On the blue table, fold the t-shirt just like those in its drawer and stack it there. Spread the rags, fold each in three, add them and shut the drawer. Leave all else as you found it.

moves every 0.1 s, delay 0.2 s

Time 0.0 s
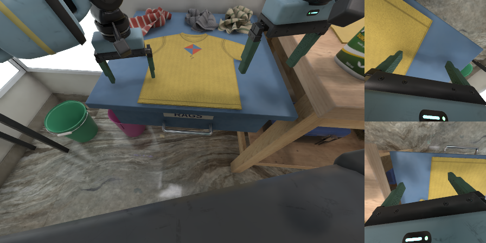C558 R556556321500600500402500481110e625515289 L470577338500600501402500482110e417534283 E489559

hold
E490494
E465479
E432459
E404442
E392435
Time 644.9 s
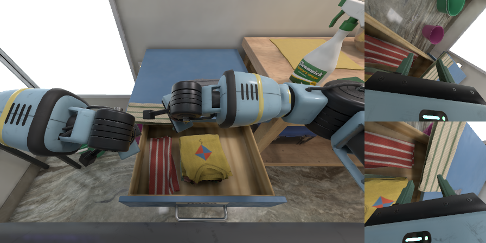C551 R498605335478584550462446575060e586555299 L461604316478584550462445575059e397545288 E500552

R503508500510514503500 L496508519510514504500
R504509500510514504500 L496508521511514504500
R503510501511514504500 L496509522511514503500
R502511505512514503500 L496511525511514503500
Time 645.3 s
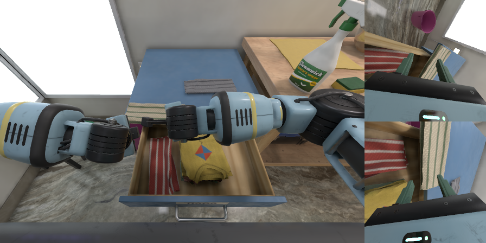C551 R499608335486574565481433572060e583561299 L460607325485574566482433572059e393546285 E500552

R502513508512513502500e483507500 L497513526512513502500
R501512509510509501500e484499502 L499513523510510501500
R500509509508506500500e487498502 L500510517507506500500
R501505505 L500506509504503500500
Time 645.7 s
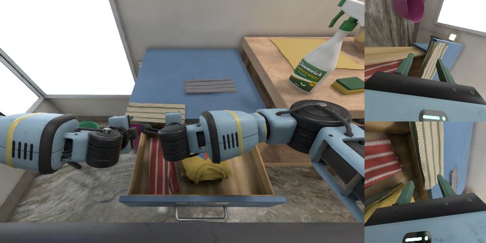C551 R500612336496563577497423563060e578565298 L459611334495563578496422563059e390548282 E500552

R500502502501501500500
hold
hold
hold
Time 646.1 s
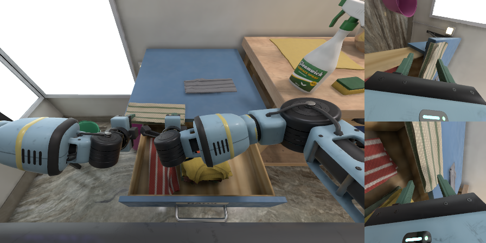C551 R500615339500557582500418557060e574564299 L458614339500557582500418557059e390550281 E500552

R500500501e499496501 L501500502
R500500503e498492502 L501500504
R500500504e498492502 L500500506
R500500505e498493502 L500500506
R500500505e498493502 L500500506
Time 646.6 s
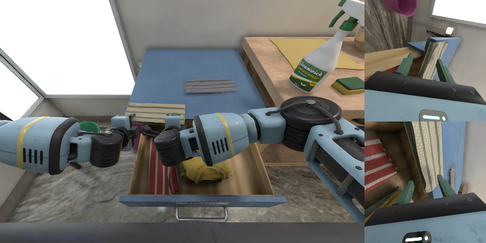C551 R500615340500558582500418558060e574562299 L459614340500557582500418557059e390550282 E500552

R500500505e498494501 L500500505
R500500505e498493501 L500500506
R499500504e497494501 L500501506
R500501504e498493502 L500501505
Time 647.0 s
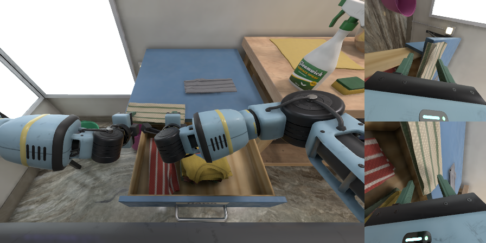C551 R500615342500558582500418558060e573559300 L459614342500557582500418557059e391550282 E500552

R500500505e498493502 L500500505
R500500506e498495501 L500500506
R500500505 L500500507
R500501505500500500497 L500500506
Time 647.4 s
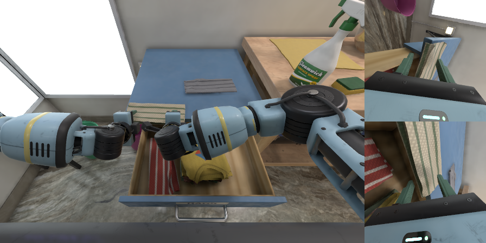C551 R500615344500558582500418558060e572557301 L459614345500557582500418557059e391550283 E500552

R500501504 L500500505
R500500503 L500500504
R500500502
hold
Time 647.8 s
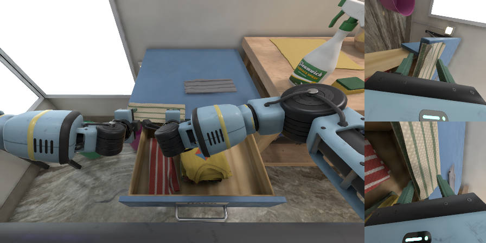C551 R500615346500558582500418558057e572557301 L459614347500557582500418557059e392550283 E500552

hold
R500498499500500500494 L500500499500500500487
R500497498500500500487 L500500498500500500477
R500496498 L500499497
